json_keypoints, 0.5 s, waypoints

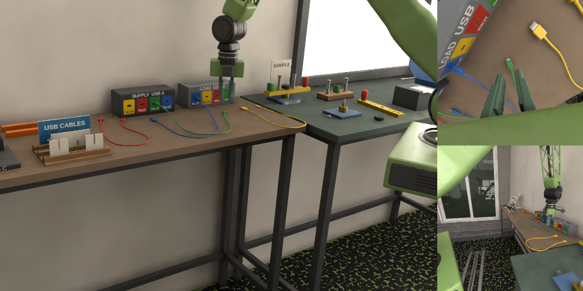R 776 -65 46, 0 0 -100, -87 -50 0, 21. Base. Camera 24 1379 490, 44 -83 -35, -87 -49 5
{"arm": {"points": [775.3, -64.8, 166.4, 793.4, -54.8, 46.5, 758.0, -75.3, 46.4]}, "base": [0.0, 0.0, 0.000]}

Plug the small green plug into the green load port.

{"arm": {"points": [776.0, -64.8, 115.5, 793.9, -54.8, -4.4, 758.6, -75.3, -4.5]}, "base": [0.1, 0.0, 0.000]}
